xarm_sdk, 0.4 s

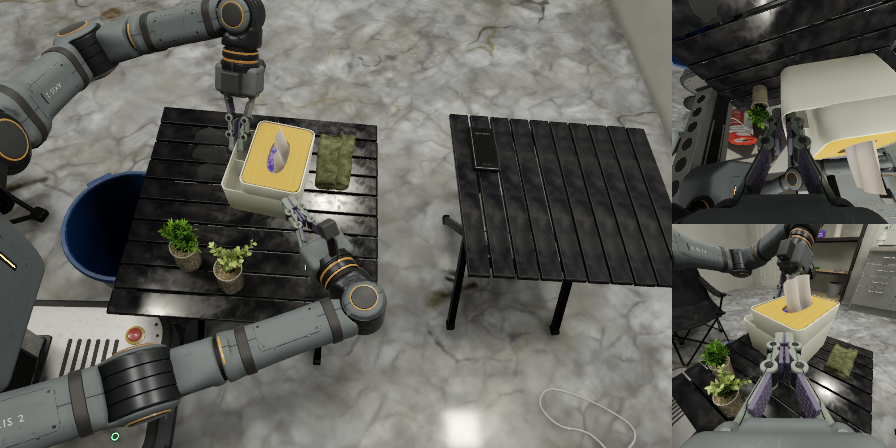R 527 206 742, -50 85 -15, 86 51 0, 0. L 419 363 719, -5 -54 -84, 96 -26 10, 4. Camera 540 -233 1470, 8 49 -87, 100 -1 8
right.set_servo_cartesian([527.3, 205.9, 742.4, -178.1, -81.2, 118.7])
right.set_gripper_position(0)
left.set_servo_cartesian([419.3, 362.7, 719.2, 173.0, 32.1, 71.2])
left.set_gripper_position(30)

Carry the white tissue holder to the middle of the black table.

right.set_servo_cartesian([525.5, 208.6, 694.6, -178.7, -81.2, 119.2])
left.set_servo_cartesian([419.5, 361.7, 670.9, 172.5, 31.9, 70.1])
left.set_gripper_position(0)
